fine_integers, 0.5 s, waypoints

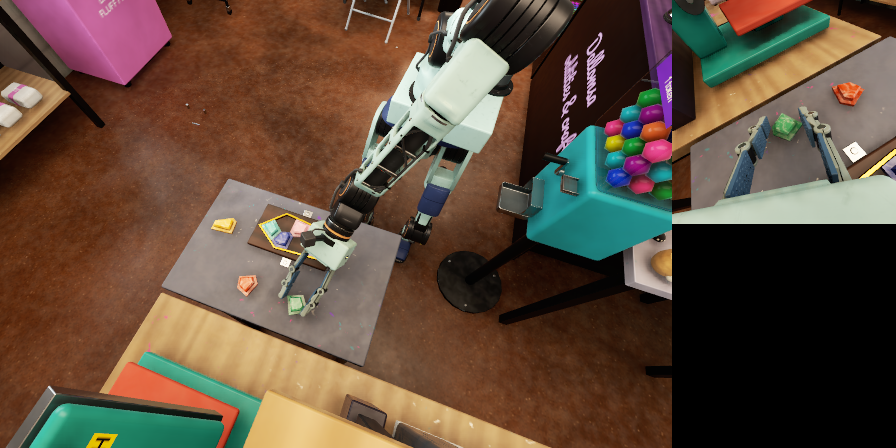R 644 -107 38, 75 -17 -63, -22 -97 0, 53. Base. Camera 757 26 745, -41 -17 -90, -42 91 2
64388,-10658,3819,27408,-3112,12976,5265,0,0,0

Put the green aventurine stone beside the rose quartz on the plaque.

64400,-10619,3134,27411,-3106,12971,4732,-18,0,0
